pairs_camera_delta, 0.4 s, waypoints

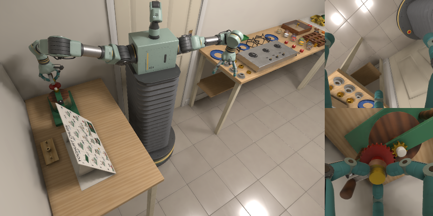R -703 -170 1310, -7 67 74, -51 61 -60, 29, tips 0 -24 132, 19 10 131, -20 10 132. L 424 -264 1412, -7 68 73, -91 25 -32, 142, tips 0 82 147, 71 -41 147, -71 -41 147. Base. Camera 1113, 7 -68 -73

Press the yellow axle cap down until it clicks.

R: position x=+1 y=-8 z=-7 grip=+2 thumb thumb_x=+0 thumb_y=+0 thumb_z=+0 index index_x=+1 index_y=+2 index_z=+1 middle middle_x=-1 middle_y=+2 middle_z=+1 | L: position x=+0 y=+0 z=+0 | base forward=+0 left=+0 turn_left=+0.0
